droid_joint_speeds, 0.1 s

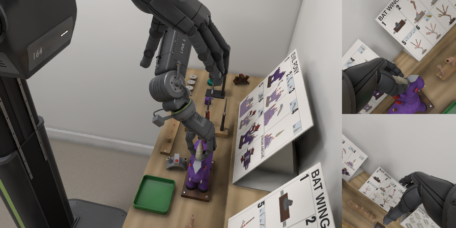R joints -14 134 31 115 105 -55 50, 490 -242 603, 0 0 -100, 100 0 0, 81, tips 13 -10 103, 18 89 104, 3 90 105, -11 90 102, -24 88 86. L joints 87 12 -122 98 38 -61 105, 506 -20 228, 1 0 -100, -99 12 -1, 16, tips 16 -24 104, 20 -54 105, 5 -51 105, -8 -33 49, -18 -34 44. Torso joints 884. Base. Camera 555 -587 796, -17 77 -62, 97 23 2

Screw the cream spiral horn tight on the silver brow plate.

[0.00, 0.01, 0.01, 0.00, 0.00, 0.00, 0.01, 0.00, 0.000, 0.000, 0.000, 0.000, 0.000, 0.000, 0.000, 0.000, 0.000, 0.000, 0.000, 0.000, 0.000, 0.000, 0.000, 0.01, 0.01, -0.01, 0.01, 0.00, 0.00, 0.01, 0.75, -0.002, -0.015, 0.000, 0.000, 0.000, 0.000, 0.000, 0.000, 0.000, 0.000, 0.000, 0.000, 0.000, 0.000, 0.000, 0.000, 0.000, 0.000, 0.00]
